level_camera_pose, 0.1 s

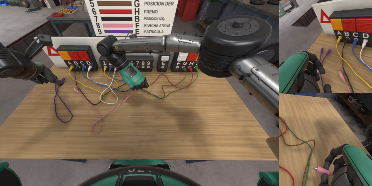R 3 364 330, 14 96 26, 71 9 -70, 1, tips 18 35 106, 21 56 108, 7 45 63, -10 42 56, -22 42 51. L -351 313 307, 16 97 19, 77 0 -64, 13, tips 17 -27 107, 17 -66 108, 6 -43 74, -9 -40 66, -22 -39 59. Base. Head 0 46. Camera 451, 0 79 61, 100 0 0
R501591332514596526571509430001t500500500i500500500m500500500r500500500l500500500 L412578327516597519577500436013t500500500i500500500m500500500r500500500l500500500 B500500500 E500500

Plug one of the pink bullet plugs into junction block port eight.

R502591341502594534588514455000t502513493i500487492l501500500
